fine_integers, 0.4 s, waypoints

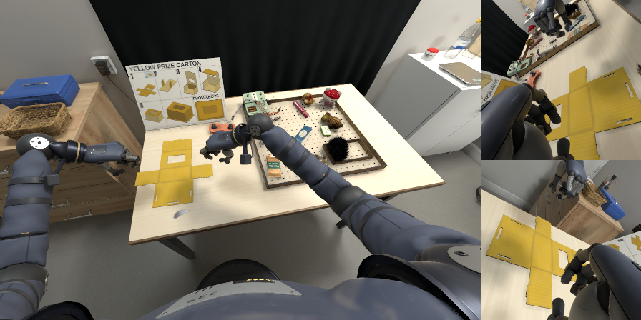R 505 29 866, 6 18 -98, 29 94 19, 10, tips 18 29 106, 18 65 107, 6 43 74, -10 40 66, -21 39 60. L 504 321 863, 5 -17 -98, -30 94 -18, 10, tips 18 -29 106, 18 -65 107, 6 -44 74, -10 -40 66, -22 -39 60. Head -7 54. Camera 123 -9 1390, 58 -7 -81, -13 -99 0
50540,2871,86572,4549,30607,2861,1034,1765,2894,10620,1770,6520,10743,616,4338,7401,-979,3988,6616,-2133,3901,5956,50413,32052,86280,-4829,30662,-2779,1044,1766,-2897,10621,1770,-6521,10742,626,-4361,7433,-971,-4026,6634,-2153,-3937,5953,-1280,9491

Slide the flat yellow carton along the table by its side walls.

52628,7044,78419,1676,31155,2291,1061,1787,2847,10607,1761,6529,10747,603,4327,7387,-976,3972,6640,-2147,3925,5960,52259,31483,77968,-2166,31161,-2213,1078,1786,-2849,10607,1760,-6533,10746,615,-4362,7367,-980,-3985,6571,-2103,-3941,5955,-1275,9491
